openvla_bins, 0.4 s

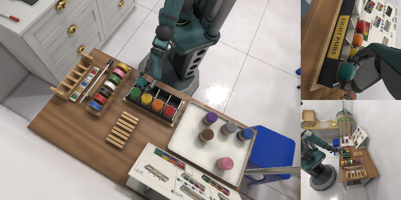R -35 -82 857, -72 49 49, 38 87 -32, 44, tips 15 17 125, 21 76 125, 4 76 125. Base. Camera 1632, 7 -38 -92

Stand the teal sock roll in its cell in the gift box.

128 129 130 128 128 128 141 127 114 130 128 138 129 128 135 129 128 128 128
